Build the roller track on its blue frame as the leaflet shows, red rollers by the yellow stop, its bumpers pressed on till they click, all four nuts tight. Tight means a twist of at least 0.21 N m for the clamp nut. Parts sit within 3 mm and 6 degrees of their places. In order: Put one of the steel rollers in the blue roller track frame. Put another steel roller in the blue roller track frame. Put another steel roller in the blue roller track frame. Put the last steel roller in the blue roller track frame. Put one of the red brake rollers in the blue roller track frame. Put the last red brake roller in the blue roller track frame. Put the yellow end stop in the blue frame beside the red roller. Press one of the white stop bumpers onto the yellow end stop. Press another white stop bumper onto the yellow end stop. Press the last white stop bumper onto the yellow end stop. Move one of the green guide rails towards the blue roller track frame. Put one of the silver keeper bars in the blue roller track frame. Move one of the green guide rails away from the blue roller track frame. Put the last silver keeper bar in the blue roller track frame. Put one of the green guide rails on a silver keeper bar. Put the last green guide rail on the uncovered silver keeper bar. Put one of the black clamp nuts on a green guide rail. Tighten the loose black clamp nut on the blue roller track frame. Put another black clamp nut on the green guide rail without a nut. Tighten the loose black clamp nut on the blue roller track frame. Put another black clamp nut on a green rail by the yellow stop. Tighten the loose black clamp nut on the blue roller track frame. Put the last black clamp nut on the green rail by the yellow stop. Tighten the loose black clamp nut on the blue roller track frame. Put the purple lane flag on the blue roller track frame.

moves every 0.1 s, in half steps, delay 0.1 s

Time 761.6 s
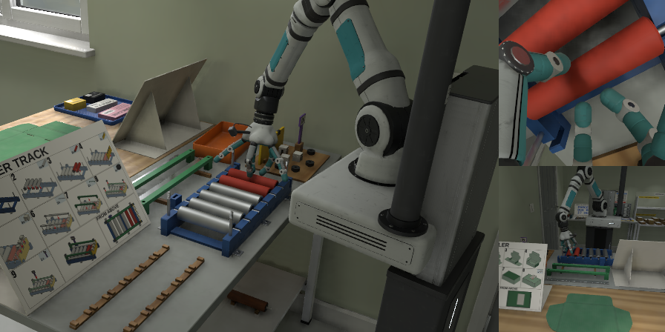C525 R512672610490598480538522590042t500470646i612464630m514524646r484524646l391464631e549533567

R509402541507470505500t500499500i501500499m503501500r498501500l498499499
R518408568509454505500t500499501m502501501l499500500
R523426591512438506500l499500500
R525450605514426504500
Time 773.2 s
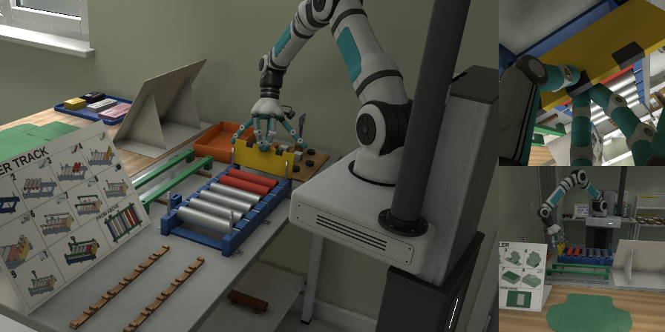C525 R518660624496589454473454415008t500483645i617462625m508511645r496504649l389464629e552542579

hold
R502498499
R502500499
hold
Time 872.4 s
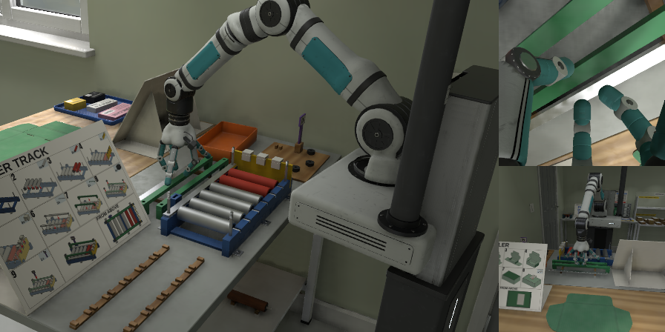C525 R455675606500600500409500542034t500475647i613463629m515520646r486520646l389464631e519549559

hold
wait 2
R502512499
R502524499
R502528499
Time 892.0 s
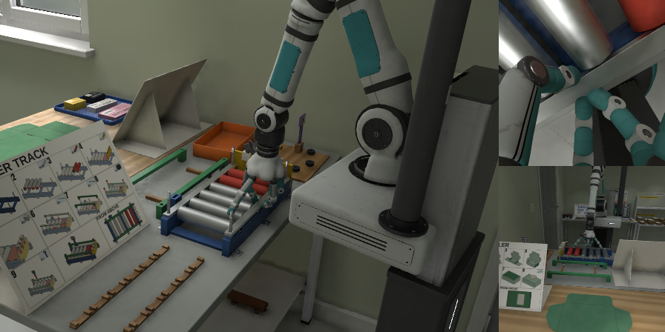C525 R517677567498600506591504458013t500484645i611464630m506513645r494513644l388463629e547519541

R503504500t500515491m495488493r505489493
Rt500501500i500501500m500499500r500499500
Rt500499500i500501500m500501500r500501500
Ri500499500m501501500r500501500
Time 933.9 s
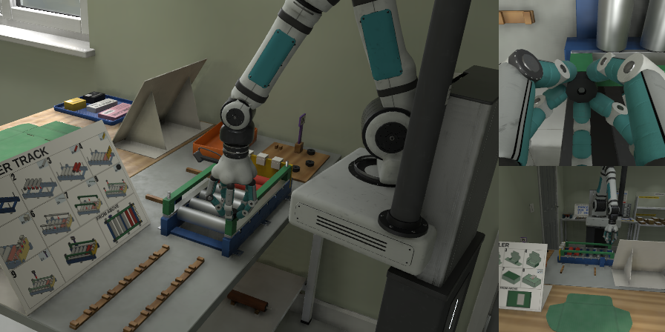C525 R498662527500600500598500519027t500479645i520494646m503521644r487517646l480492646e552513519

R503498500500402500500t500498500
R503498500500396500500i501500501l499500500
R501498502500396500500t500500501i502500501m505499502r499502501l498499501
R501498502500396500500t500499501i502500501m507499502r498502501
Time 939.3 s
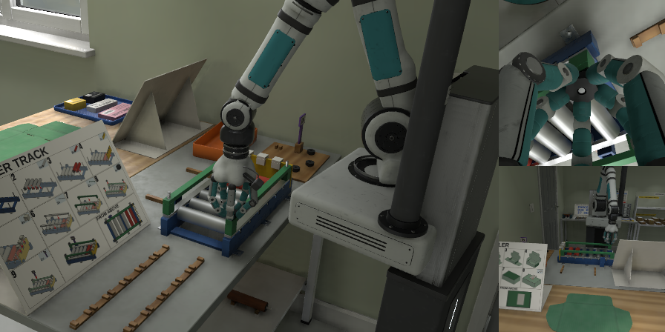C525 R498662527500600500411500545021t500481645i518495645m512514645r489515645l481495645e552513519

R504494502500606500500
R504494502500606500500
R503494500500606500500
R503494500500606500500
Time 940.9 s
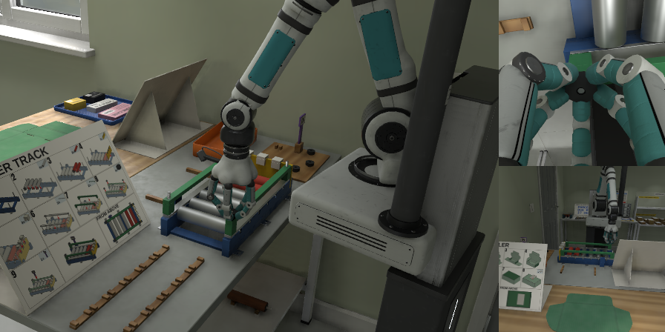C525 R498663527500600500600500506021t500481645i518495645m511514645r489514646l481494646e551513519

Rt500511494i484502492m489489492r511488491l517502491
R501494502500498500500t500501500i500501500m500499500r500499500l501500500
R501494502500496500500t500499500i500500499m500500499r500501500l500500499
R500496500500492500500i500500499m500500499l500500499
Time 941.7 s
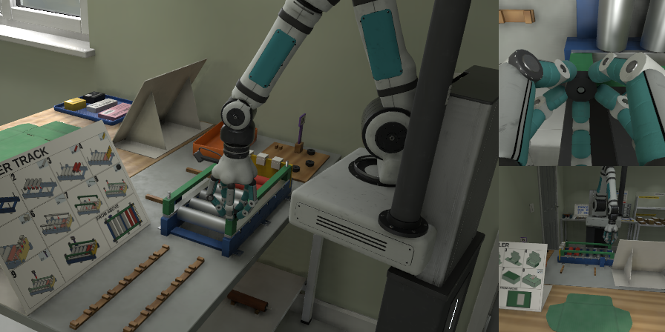C525 R498662527500600500597500524027t500478645i521495645m512517646r486517646l479494646e552513519

R503500500500398500500t500498500l498499500
R503498500500392500500m501502500r499502500
R503498500500392500500t500500501i502499501m501502501r499502501l498499501
R503498500500392500500t500499501m501502501r499502501l498499501
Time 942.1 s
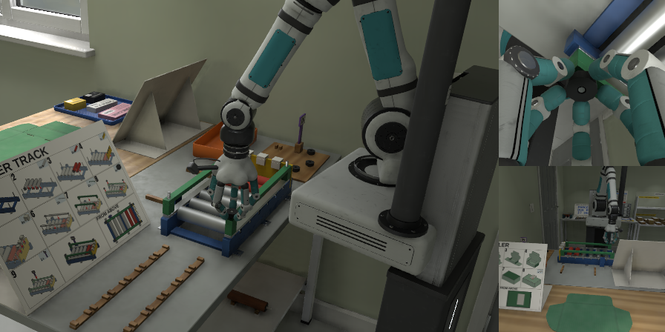C525 R498662527500600500554500584032t500475646i523493645m514519646r485519645l477493646e552513519

R501500502500392500500i502499501m501502501r499502501
R501498502500392500500t500499500
R503498500500392500500t500499500m501501500
R503498500500392500500
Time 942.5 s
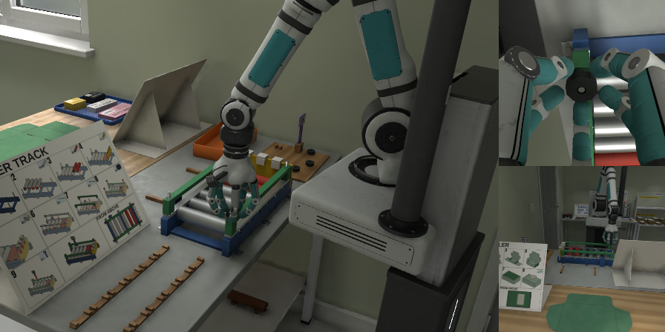C525 R498662527500600500478500597036t500474646i524492646m515521647r485521646l475492647e552513519

R503500500500392500500
R501498502500392500500
R501498502500392500500
R501498502500392500500
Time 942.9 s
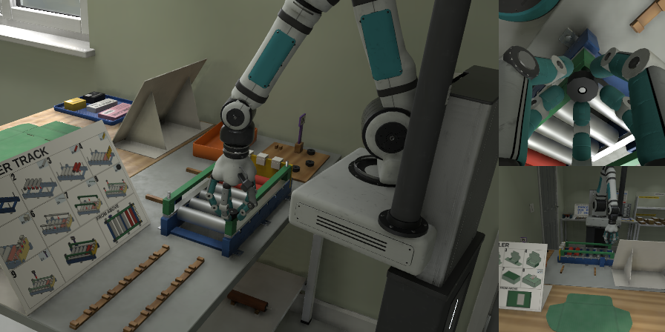C525 R498662527500600500414500552036t500474646i525492646m516521647r484521646l475492647e552513519

R503500500500392500500
R503498500500392500500
R503498500500392500500
R503498500500390500500
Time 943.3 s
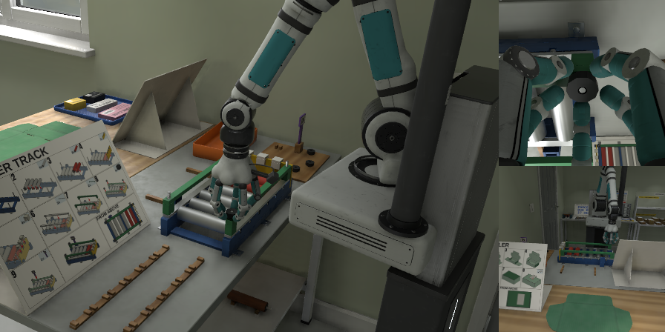C525 R498662527500600500403500474036t500474646i525492646m516521647r484521646l475492647e552513519

R503500500500390500500
R503498500500392500500
R501498502501392502500
R501498502501392502500
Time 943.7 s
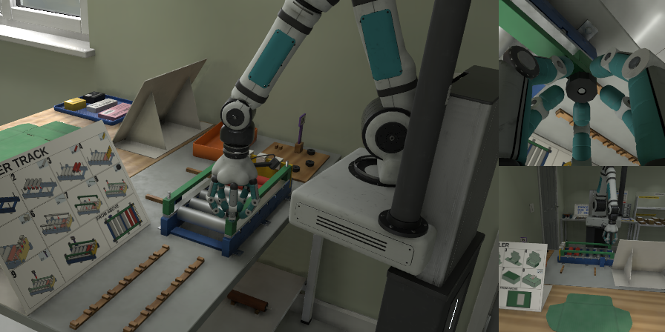C525 R498662527500600500452500412036t500474646i525492646m516521647r484521646l475492647e552513519

R503498500500392500500
R503498500500392500500
R501498502500392500500
R501500502500392500500
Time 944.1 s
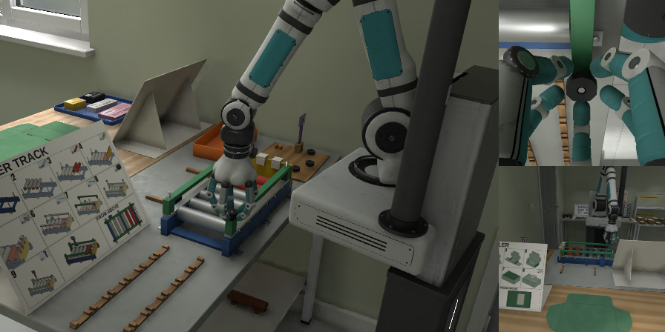C525 R498662527500600500530500405036t500474646i525492646m516521647r484521646l475492647e552513519

R503500500500392500500
R503498500500392500500
R503498500500420500500
R501498502500462500500
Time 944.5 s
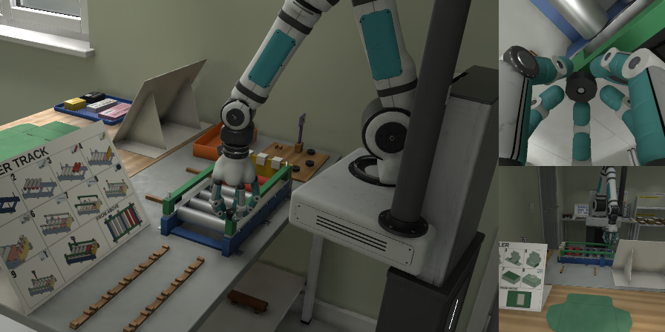C525 R498662527500600500584500447036t500474646i525492646m516521647r484521646l475492647e552513519

hold
hold
Rl501500500
R503498500501502502500t500503500i497501500m498497500r502497500l504501500
R503498500501504502500t500505500i496501500m497496500r503496500l505502500
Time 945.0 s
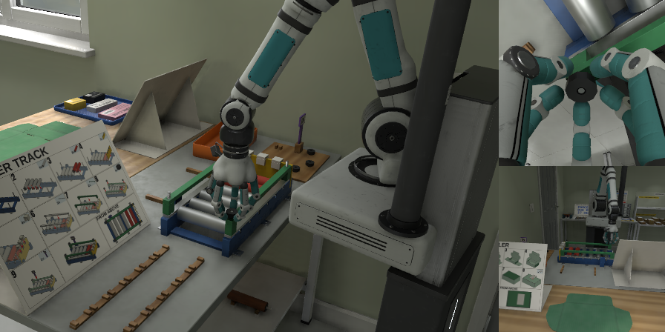C525 R498662527500600500592500461036t500474646i525492646m516521647r484521646l475492647e551513519

R503498500498508501500i496501500l505502500
R503500500498518501500t500505500i496501500m497496500r503496500l505502500
R501500502500552500500t500505500i496501500m497496500r503496500l505501500
R501498502500584500500t500499500i496502500r500500499l501500499
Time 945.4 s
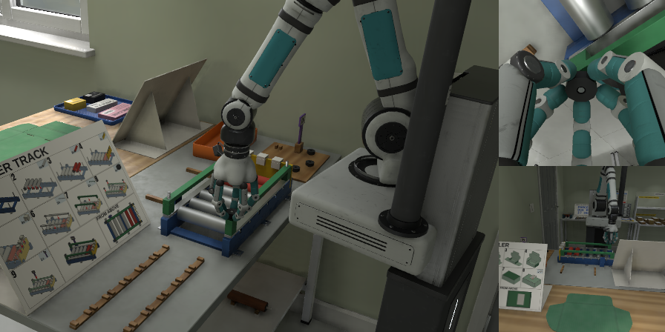C525 R498662527499600500589501455028t500478647i521493646m513517647r487518647l479494647e552513519

R503498500500602500500t500510494i486505492m491488492r509487491l516504491
R503500500500606500500t500520487i473510481m483477480r517475480l530508479
R501500502500606500500t500527482i466512471m478471471r522469471l538510469
R501498502500606500500t500528481i464514468m477469468r524467468l541511466
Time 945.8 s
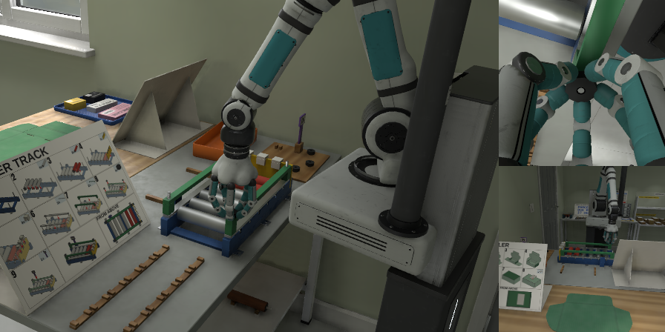C525 R498662527500600500540500408023t500481646i518493646m511515646r488516646l481495647e552513519

R501496502498606501500t500528481m477469468r524468468l540509466
R501496502498606501500m476469467l540508466
R501496502500606500500i465516468
R503496500500606500500
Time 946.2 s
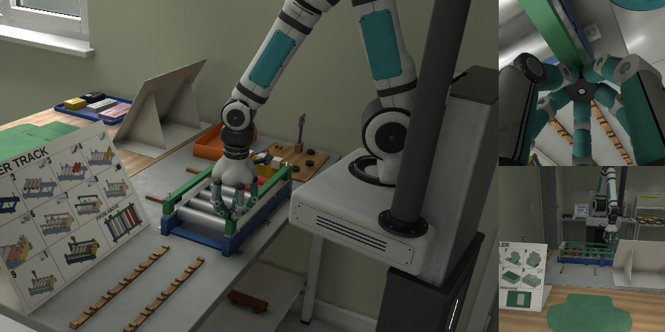C525 R498663527500600500472500404021t500482645i517492645m512514646r489516645l482497646e551513519

R501496502500606500500
R501496502500606500500m475470467l540507466
R501496502500606500500
R501496502498606501500
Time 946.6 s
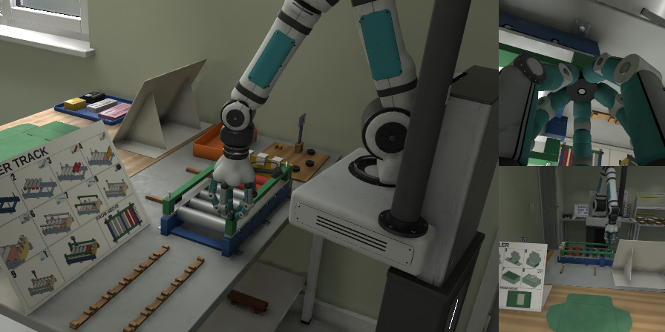C525 R498663527500600500412500452021t500482645i517492645m512514646r489516645l482496646e551513519

R501496502498606501500i465517468r523467468l541506467
R502496503500606500500
R502496503500604500500
R502496503500604500500
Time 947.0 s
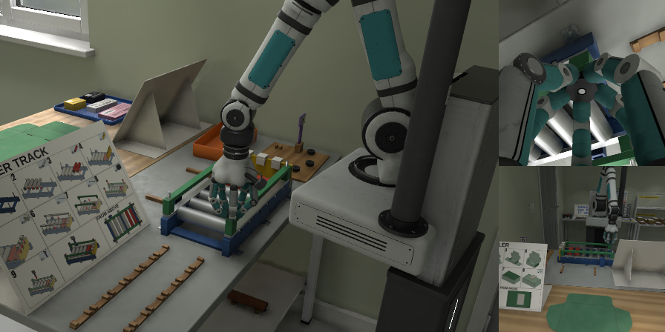C525 R498663527500600500407500537021t500482645i517492645m511514646r488515645l482496646e551513519

R504496502500606500500
R504496502500606500500
R504496502500606500500
R504494502500606500500i465518468m475470467r523469469l541506466
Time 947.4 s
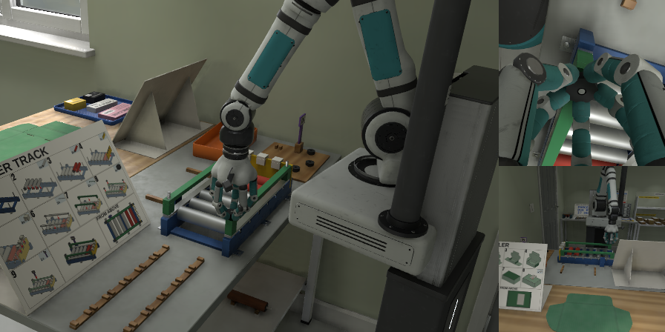C525 R498663527500600500451500587021t500482645i517493645m511514646r488515645l482495646e551513519

R504494502500606500500
R504496502501606502500
R504494502501606502500
R504494502500606500500
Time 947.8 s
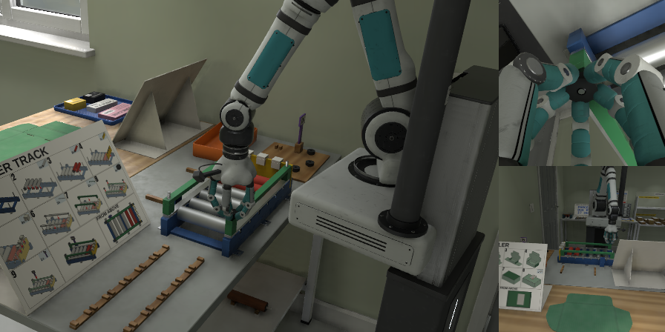C525 R498663527500600500537500593021t500482645i517493645m510515646r487515645l482495646e551513519

R504494502500606500500
R504494502500606500500
R503494500500606500500r526470469l541508466
R503494500500578500500
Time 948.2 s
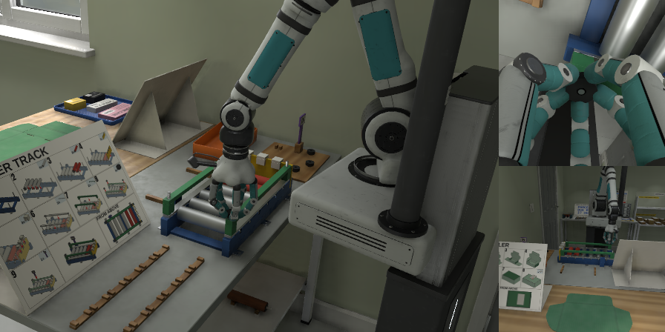C525 R498663527500600500592500540021t500482645i517494645m510515646r487514645l482494646e551513519

R503494500501536502500
Rt500525483i468516472m478471471r525472472l538507470
Rt500519488i475515480m482476479r521478480l532504478
Rt500518489i475513481m483478481r519479482l530506480
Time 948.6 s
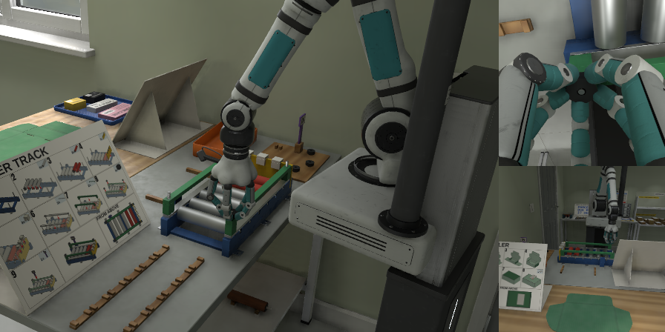C525 R498663527500600500600500505021t500482645i517494645m510515646r487515646l482494646e551513519

Rt500509495i487507492m491488492r510489492l516502492
R503494500500498500500t500501500i499500500m499500500r500499500l501500500
R503496500500496500500t500499500i500500499m500500499r500500499l500500499
R503498500500492500500i500500499m500500499r500500499l500500499
R503498500500482500500t500500499i500500499m500500499l500500499
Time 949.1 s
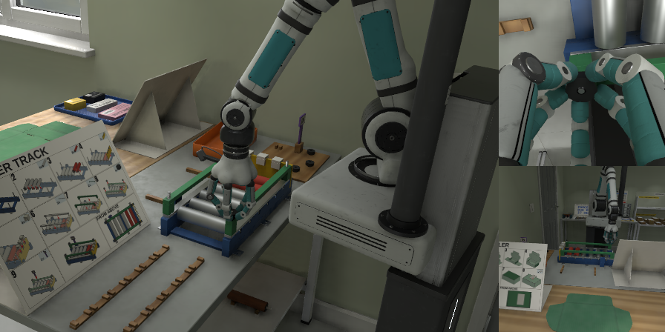C525 R498662527500600500600500507026t500480646i519493646m511517647r485516647l480494647e551513519

R503498500500470500500t500499499i501500499r500500499l500500499
R503498500500446500500t500497500i503499500m502502500r499503500l497499500
R503498500500418500500t500497500m502503500r499503500
R503498500500402500500t500497499m503503499
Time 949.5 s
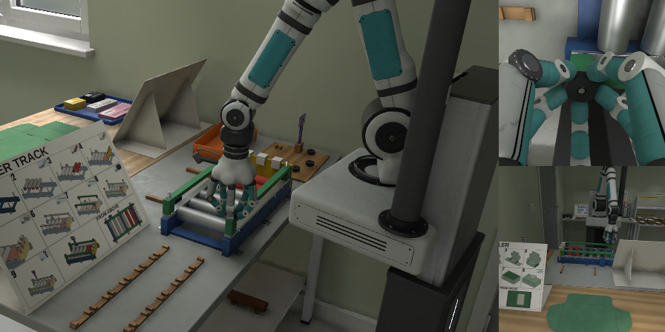C525 R498662527500600500597500524028t500478646i520493645m511518646r485517646l479494646e551513519

R503500500500398500500t500499500m502502500
R503500500500396500500i502500501l498499500
R503498500500396500500t500499501m501501501r500501501
R501498502500398500500i502500501m501501501r501502501
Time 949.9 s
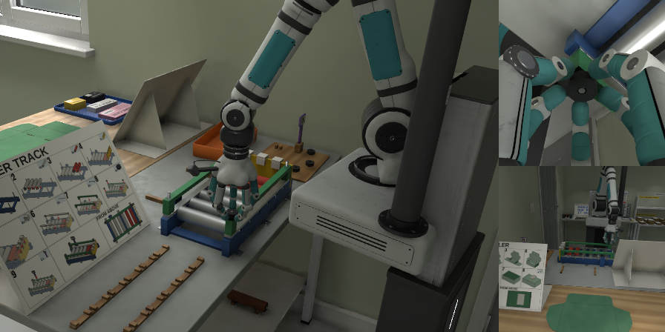C525 R498663527500600500558500582034t500475645i523492646m514521646r484519646l476493647e551513519

R501498502500398500500
R501498502500396500500t500499501m501500500
R503498500500396500500
R503498500500396500500
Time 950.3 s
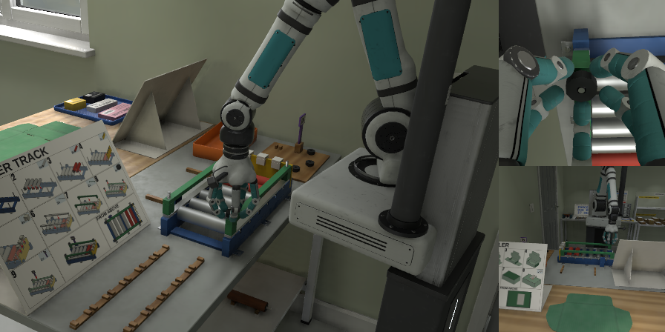C525 R498662527500600500485500599036t500474646i524492647m515522647r485521647l475492647e551513519

R503498500500396500500
R503500500500396500500
R501500502500398500500
R501498502500398500500
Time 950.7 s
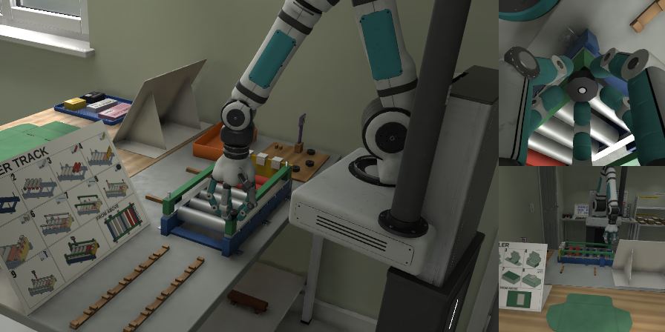C525 R498662527500600500415500552037t500474647i524492647m515521646r485521647l475492647e551513519

R501498502500396500500
R503498500500396500500
R503498500500396500500
R503498500500396500500
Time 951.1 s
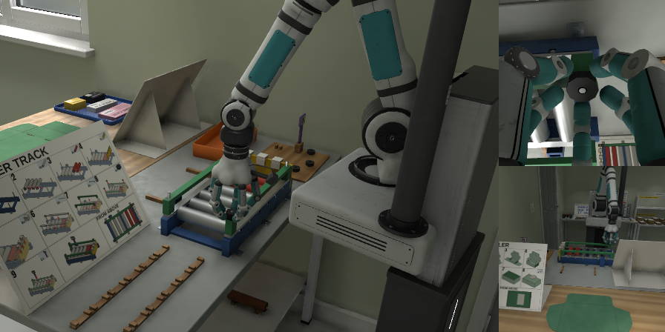C525 R498663527500600500401500488037t500474647i524492647m515521646r485521647l475492647e551513519

R503500500500396500500
R501500502500398500500
R501498502500398500500
R503498500501396502500
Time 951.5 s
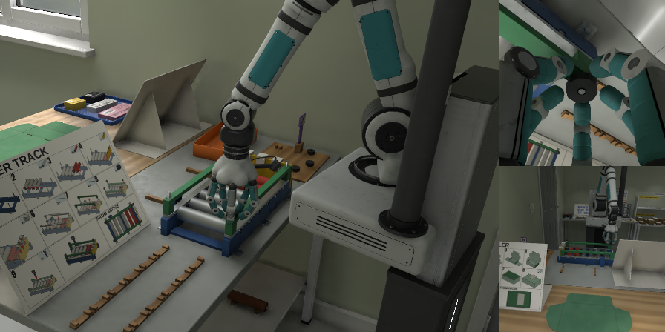C525 R498663527500600500445500417037t500474647i524492647m515521646r485521647l475492647e551513519

R503498500501396502500
R503498500500396500500
R501498502500396500500
R501498502500396500500
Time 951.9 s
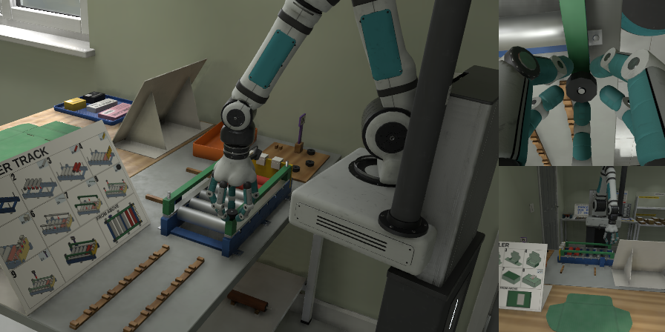C525 R498662527500600500519500402037t500474647i524492647m515521646r485521647l475492647e551513519

R503498500500398500500
R503498500500398500500
R503500500501408502500
R501500502501446502500
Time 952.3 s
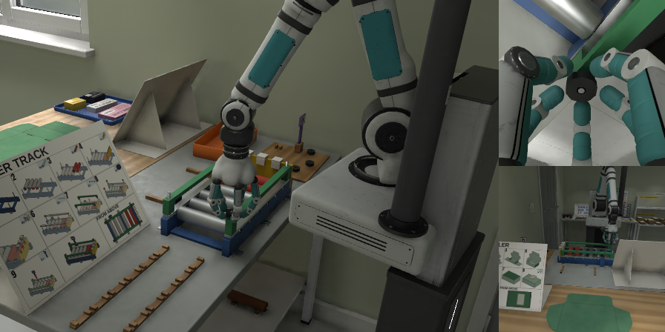C525 R498662527500600500576500435037t500474647i524492647m515521646r485521647l475492647e551513519

R503498500
hold
hold
Rt500503500i497501500m499498500r502497500l503501500
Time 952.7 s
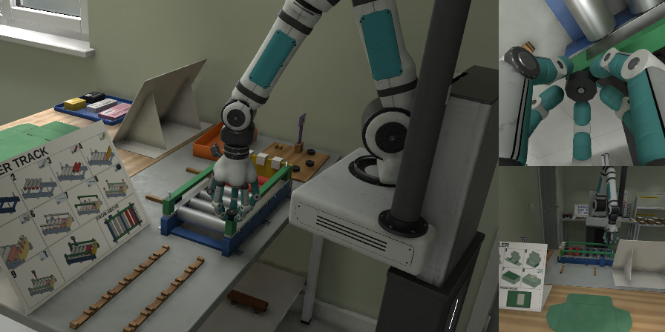C525 R498662527500600500593501463037t500474647i524492647m515521646r485521647l475492647e552513519

R501498502500504500500t500506500i495501500m497496500r503495500l505501500
R501498502500508500500
R501500502500518500500t500506500i495502500m497496500r503495500l505502500
R503500500500550500500t500501500i495502500m497496500r503496500l505502500
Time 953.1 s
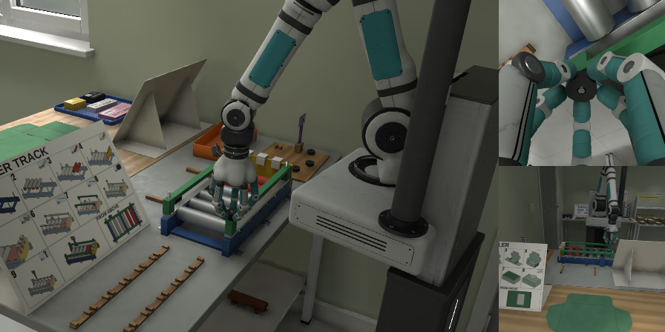C525 R498662527500600500592501460029t500478647i521493647m513519646r487518647l478493647e552513519

R503498500498586501500t500502499i498501500m500499500r501498499l503501500
R503500500498602501500t500512494i486505492m491488492r509486491l515504492
R503500500500606500500t500522487i473509481m483478482r516475480l527508481
R503498500500606500500t500525484i470511476m481475478r519472476l531509476
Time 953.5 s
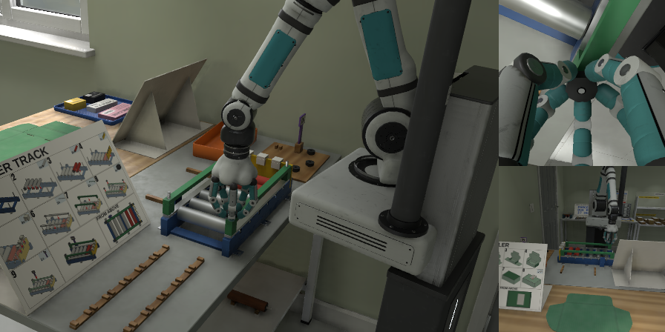C525 R498663527499600500550500414024t500480647i518494647m512516646r489517647l481494647e552513519

R503498500500606500500t500523485i471511478m482476479r517473477l530509478
R501496502500606500500t500524485i470512477m481475478r517471476l531508477
R501496502498606501500t500526483i468513474m480473475r518468473l534508474
R501496502498606501500i468514473m479473474r518467472l535508473
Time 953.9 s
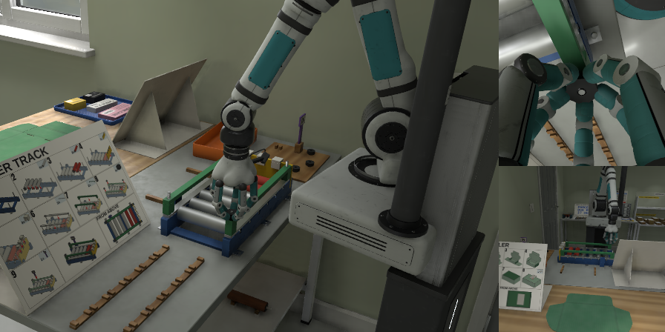C525 R498663527500600501484501401022t500481646i516493646m512515645r491517646l482495646e551513519

R501496502500606500500
R501496502500606500500r517467472l535507473
R501496502500606500500
R501496502498606501500
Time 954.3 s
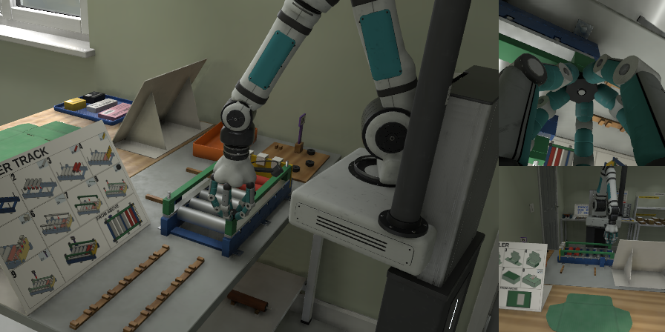C525 R498663527500600500419500442022t500481646i516493646m512515645r491517646l482495646e551513519

R501496502498606501500
R501496502500606500500i468515473r516466472
R502496503500606500500
R502496503498606501500
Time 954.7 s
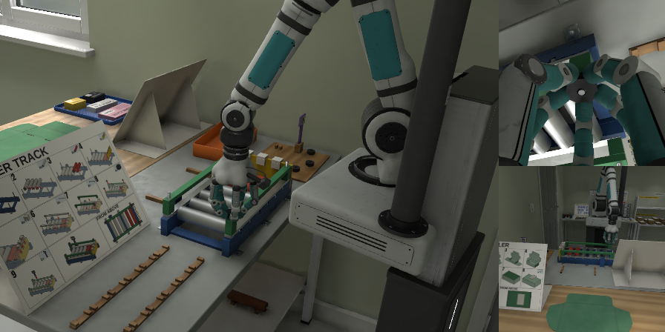C525 R498663527500600500403500526022t500481646i517493646m511515645r490517646l482495646e551513519

R502496503498606501500
R502496503500606500500
R502494503500606500500
R504494502500606500500
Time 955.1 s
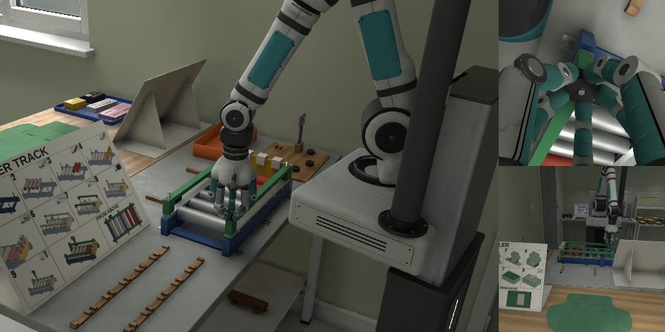C525 R498663527500600500450500587022t500481646i517493646m511515645r490517646l482495646e551514519

R504496502500606500500i468516473m479473475r516466472l535507472
R504494502500606500500
R504494502501606502500
R504494502501606502500
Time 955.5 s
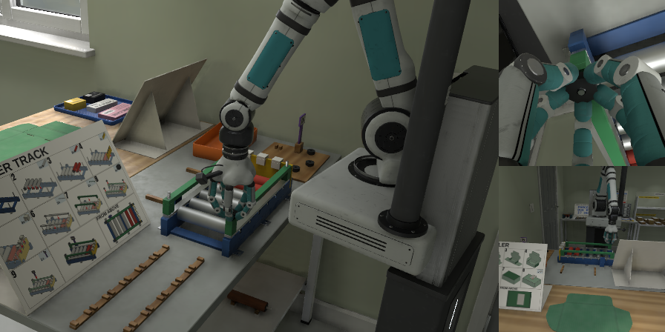C525 R498663527500600500526500597022t500481646i517494646m511515645r489516646l482494646e551514519

R506494501500606500500
R506494501500606500500i469515473m481473475r516466471
R506494501500606500500
R504494499500606500500
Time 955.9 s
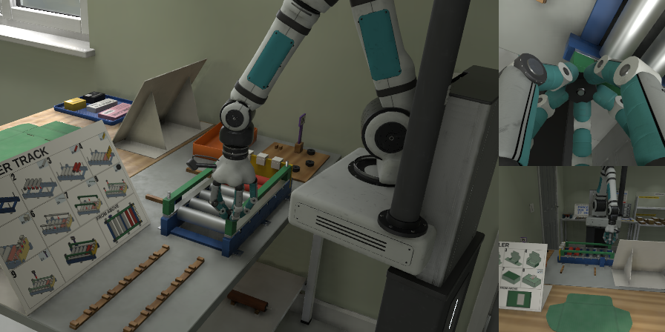C525 R498663527500600500587500550022t500481646i517494646m510516645r489516646l482493646e551514519

R504494499500580500500i469514474r517466472l535510472
R503494500501536502500i468510474m485470476r519469473l532515473
Ri467504475m491468477r523474474l528522474
R503492500500500500500i468501477m494466477r526477474l527526474
